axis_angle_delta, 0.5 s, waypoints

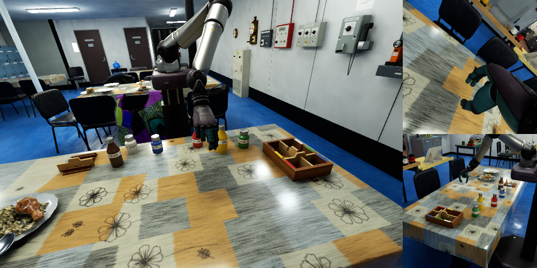R 582 93 936, 1 1 -100, 100 -2 1, 39, tips 15 20 125, 24 74 126, 7 74 125, -10 40 66, -22 39 60. Base. Camera 1138 -37 1256, -88 16 -44, 20 98 -6

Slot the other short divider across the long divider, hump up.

position: -4.9 -21.6 0.1; rotation: -0.08 0.07 0.99 1.5; thumb: 0.0 0.0 0.0; index: 0.0 0.0 0.0; middle: 0.0 0.0 0.0; ring: 0.0 0.0 0.0; little: 0.0 0.0 0.0
